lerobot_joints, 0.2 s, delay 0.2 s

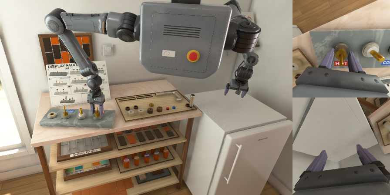R joints 106 -8 146 127 45 -41 162, 389 -359 189, 47 0 -88, 0 100 0, 94. L joints 42 98 -115 121 -18 -24 96, 98 470 73, 0 0 -100, -3 100 0, 45. Torso joints 615. Base. Camera -861 -42 766, 86 18 -48, 23 -97 4
{"right_j1.pos": 106.3, "right_j2.pos": -7.6, "right_j3.pos": 145.8, "right_j4.pos": 127.1, "right_j5.pos": 44.5, "right_j6.pos": -41.0, "right_j7.pos": 162.4, "right_grip.pos": 100, "left_j1.pos": 41.9, "left_j2.pos": 97.9, "left_j3.pos": -115.4, "left_j4.pos": 120.9, "left_j5.pos": -18.2, "left_j6.pos": -23.8, "left_j7.pos": 95.6, "left_grip.pos": 48, "t1.pos": 614.8, "forward.pos": 0.0, "left.pos": 0.0, "turn_left.pos": 0.0}

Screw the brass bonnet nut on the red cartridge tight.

{"right_j1.pos": 106.0, "right_j2.pos": -7.0, "right_j3.pos": 146.4, "right_j4.pos": 126.7, "right_j5.pos": 43.8, "right_j6.pos": -41.2, "right_j7.pos": 162.4, "right_grip.pos": 100, "left_j1.pos": 47.5, "left_j2.pos": 97.7, "left_j3.pos": -120.7, "left_j4.pos": 120.3, "left_j5.pos": -18.7, "left_j6.pos": -23.9, "left_j7.pos": 146.2, "left_grip.pos": 48, "t1.pos": 618.3, "forward.pos": 0.0, "left.pos": 0.1, "turn_left.pos": 0.0}
